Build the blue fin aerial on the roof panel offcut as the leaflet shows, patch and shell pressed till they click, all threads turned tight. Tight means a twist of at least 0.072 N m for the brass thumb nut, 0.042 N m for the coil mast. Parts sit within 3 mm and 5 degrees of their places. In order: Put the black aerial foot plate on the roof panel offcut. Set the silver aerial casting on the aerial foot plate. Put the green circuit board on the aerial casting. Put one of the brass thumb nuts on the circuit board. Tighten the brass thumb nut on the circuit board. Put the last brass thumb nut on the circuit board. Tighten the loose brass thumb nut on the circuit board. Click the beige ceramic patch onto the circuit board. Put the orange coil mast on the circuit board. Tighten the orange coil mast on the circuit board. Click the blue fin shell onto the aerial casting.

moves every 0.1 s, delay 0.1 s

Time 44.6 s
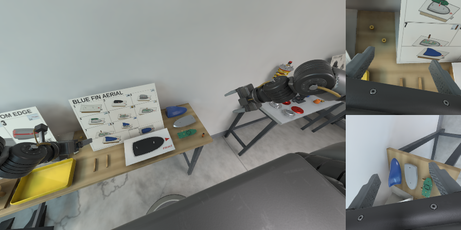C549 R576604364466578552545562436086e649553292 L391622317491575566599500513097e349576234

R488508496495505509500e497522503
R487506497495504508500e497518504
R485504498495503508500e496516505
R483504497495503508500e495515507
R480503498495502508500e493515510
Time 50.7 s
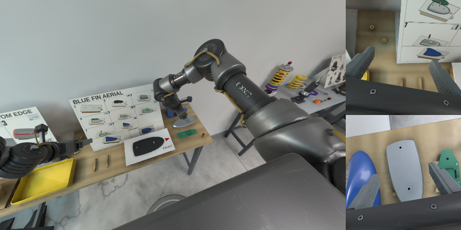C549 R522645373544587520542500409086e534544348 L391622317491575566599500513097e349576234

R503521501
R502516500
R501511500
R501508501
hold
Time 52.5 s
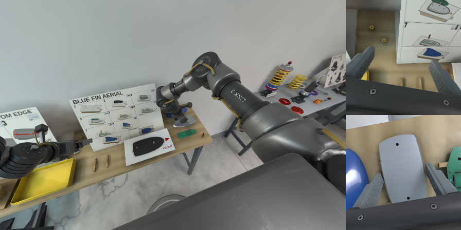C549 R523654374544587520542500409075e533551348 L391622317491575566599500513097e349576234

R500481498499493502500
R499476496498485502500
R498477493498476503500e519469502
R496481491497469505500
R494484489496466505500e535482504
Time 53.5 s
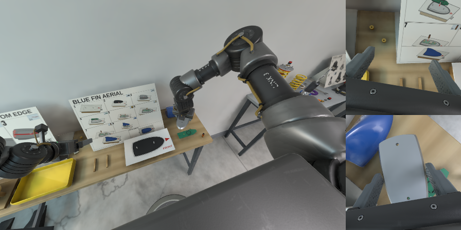C549 R516636365504593538598503483075e560534350 L391622317491575566599500513097e349576234

R486486484501465501500e523491498
R485487483501465501500e522493497
R483488484501465500500e520494497
R482488483501464500500
R479488482501464501500
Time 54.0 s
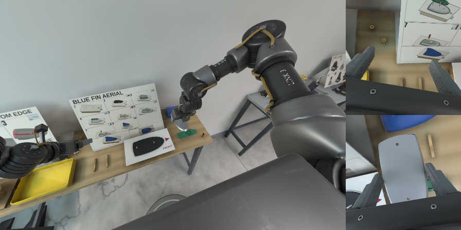C549 R509630358482592535592503539075e569530349 L391622317491575566599500513097e349576234

R477490481501464501500
R473491480501464502500
R470492480501465502500e501501500
R466493481502464502500
R463494481502465502500
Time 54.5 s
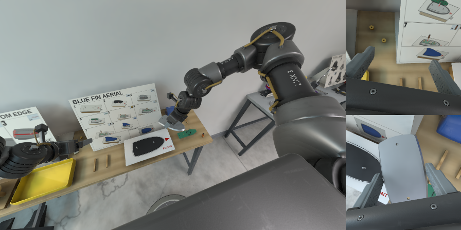C549 R494625347461590516544503590075e573531349 L391622317491575566599500513097e349576234

R461495480502464503500
R462496480501465503500
R462496479501465503500e475503503
R463499479502466503500e470503502
R466510482502473503500e466509501
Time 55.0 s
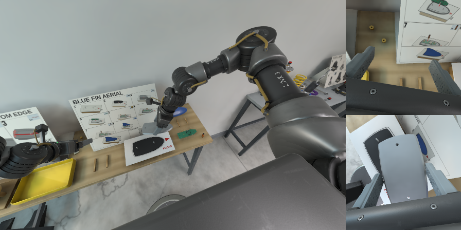C549 R474623336454588490482501598075e561534350 L391622317491574566599500513097e349576234

R471524485501482502500
R478532490500492501500
R484533494
R491526497
R495515498
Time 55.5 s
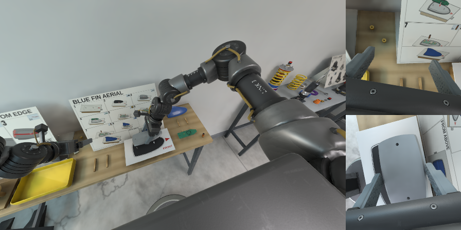C549 R463637331455587483466500594075e548545351 L391622317491575566599500513097e349576234

R498506499
hold
R500499500
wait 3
R502500497
R503501493
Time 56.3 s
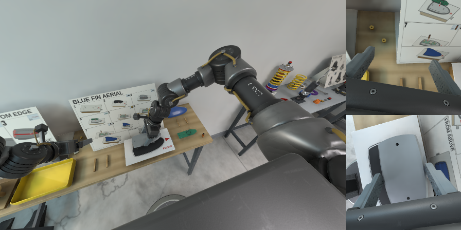C549 R462639331454587484466500594075e547547351 L391622317491575566599500513097e349576234

R505503488
R506504486500499500500
R505504489
R503504493
hold
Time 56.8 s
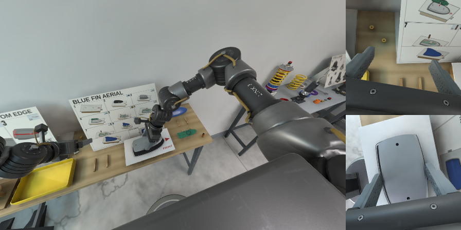C549 R464641326455587483466500594075e548548351 L391622317491575566599500513097e349576234

hold
hold
R500500499
R500502499
R500504499
R501505500
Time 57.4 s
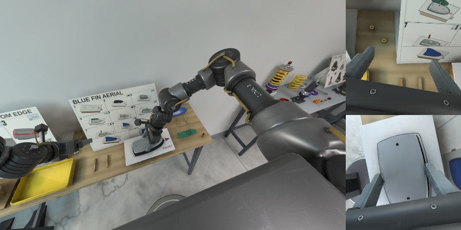C549 R464642325455588483466500594075e548550351 L391622317491575566599500513097e349576234

R501505500
R500504501
R500504500
R500505500
R500505500
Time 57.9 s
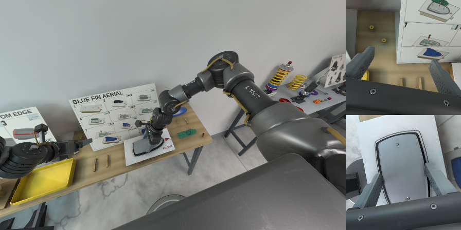C549 R464644325455588483466500594075e547551351 L391622317491575566599500513097e349576234

hold
R500499500
hold
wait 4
R500500500500500500510
hold
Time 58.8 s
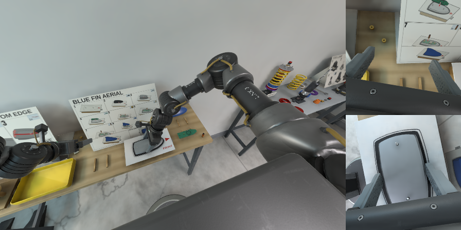C549 R464646325455588483466500594075e547552351 L391622317491575566599500513097e349576234

hold
hold
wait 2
R501496499
R502491500500500500497
R507485503500500501500
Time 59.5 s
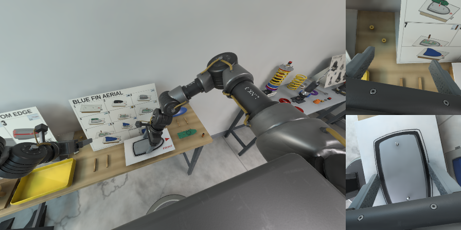C549 R464645325455587483466500594085e548551351 L391622317491575566599500513097e349576234

R516483507499500502494
R529487512498500503500
R540494517498500504493
R546496520498500505500
R548497519498500505493e557499494
